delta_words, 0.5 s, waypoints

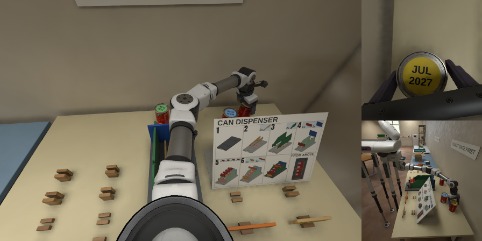R 366 566 615, 36 92 13, 34 0 -94, 92. Base. Head -5 48. Camera 650, 0 74 67, 100 0 0

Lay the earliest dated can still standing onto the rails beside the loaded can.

R right 0 close 48 B500500500 E500500
